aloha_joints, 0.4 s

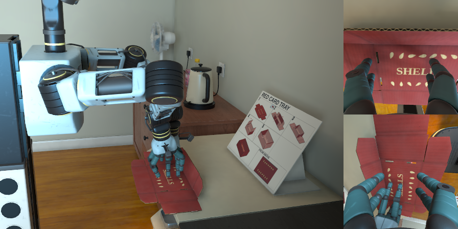R joints 105 31 -128 121 -110 49 97, 405 -67 82, 21 16 -96, -98 3 -21, 66, tips 19 -41 131, 19 41 131, -19 41 131, -19 -41 131. L joints 91 18 -121 92 -90 61 -18, 443 61 25, 0 2 -100, -3 -100 -2, 112, tips 19 66 131, 19 -66 131, -19 -66 131, -19 66 131. Torso joints 672. Base. Camera 121 -1181 658, 24 92 -31, 97 -25 3
[1.590, 0.322, -2.107, 1.607, -1.579, 1.060, -0.318, 1.00, 0.019, 0.066, 0.131, 0.019, -0.066, 0.131, -0.019, -0.066, 0.131, -0.019, 0.066, 0.131, 1.836, 0.538, -2.226, 2.114, -1.915, 0.858, 1.701, 0.59, 0.019, -0.041, 0.131, 0.019, 0.041, 0.131, -0.019, 0.041, 0.131, -0.019, -0.041, 0.131, 0.672, 0.000, 0.000, 0.000]

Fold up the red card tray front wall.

[1.545, 0.296, -2.123, 1.548, -1.597, 1.030, -0.333, 1.00, 0.019, 0.065, 0.132, 0.019, -0.066, 0.131, -0.019, -0.066, 0.131, -0.019, 0.066, 0.131, 1.627, 0.490, -2.281, 2.363, -2.513, 1.116, 2.195, 0.59, 0.019, -0.041, 0.131, 0.019, 0.040, 0.131, -0.019, 0.040, 0.131, -0.019, -0.041, 0.131, 0.672, 0.000, 0.000, 0.000]
